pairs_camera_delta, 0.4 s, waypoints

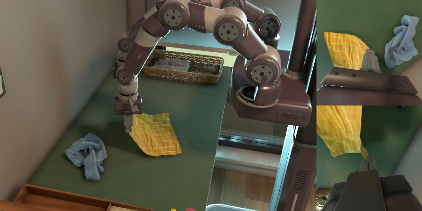R -139 -57 1649, -6 85 53, -99 1 -13, 6. L -108 81 1437, -2 85 53, -99 4 -10, 2. Base. Camera 1744, 2 -85 -53

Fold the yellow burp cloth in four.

R: position x=-19 y=+29 z=+16 rotation rx=+0.0 ry=-1.0 rz=+1.6 grip=-3 | L: position x=-18 y=+29 z=+15 rotation rx=+0.0 ry=-0.2 rz=+0.2 grip=-2 | base forward=+0 left=+0 turn_left=+0.0
